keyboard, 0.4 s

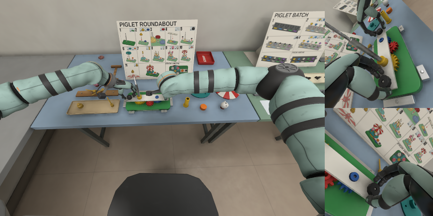R 18 464 380, 0 100 0, 7 0 100, 30, tips 13 18 104, 20 61 105, 5 61 105. L -171 464 374, -1 100 0, -90 -1 -44, 31, tips 13 -17 105, 20 -61 105, 5 -62 105. Base. Head 1 46. Camera 519, 0 84 54, 100 0 0

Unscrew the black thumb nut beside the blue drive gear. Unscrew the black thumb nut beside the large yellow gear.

R> a1 w1 q1 x9 thumb -1 4 0 index 0 -7 0 middle 0 -4 0 L> a1 q1 x10 thumb 0 -5 0 index 0 5 0 middle 0 5 0
